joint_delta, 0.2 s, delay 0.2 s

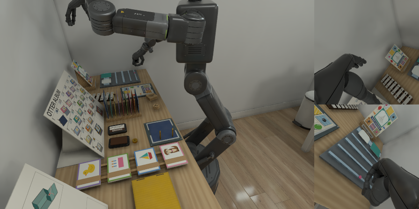R joints -5 71 -19 114 41 -42 15, 390 -391 879, 8 -19 -98, 93 37 0, 0, tips 17 40 106, 19 51 108, 7 44 68, -10 41 60, -22 40 55. L joints 99 11 -66 75 60 -95 55, 562 -6 1268, 1 -5 -100, -100 6 -1, 96, tips 15 12 123, 21 -106 124, 4 -106 125, -13 -107 122, -28 -104 102. Torso joints 385. Base. Camera 30 986 1419, 14 -83 -54, -99 -13 -5

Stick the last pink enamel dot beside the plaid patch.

R525368534484357338696509t500490501i498513501m499501504r500498505l501499504 B500500500
